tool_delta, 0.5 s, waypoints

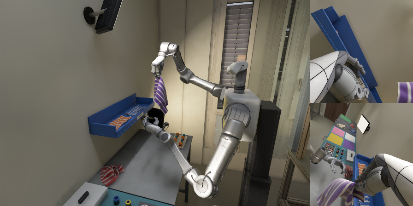R 25 162 1314, -1 100 6, -68 4 -74, 0, tips 17 42 135, 26 54 136, 6 54 136, -11 51 131. L -28 447 1162, 5 -23 97, 100 1 -4, 37, tips 14 -24 134, 25 -77 135, 7 -77 135, -11 -77 131. Base. Camera 831, 0 28 96, 100 1 0

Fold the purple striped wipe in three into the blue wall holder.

R503498505508500462501t503525490i497488494m500492496r500500500 L517498501494494499500t500500500m500501500 B500500500
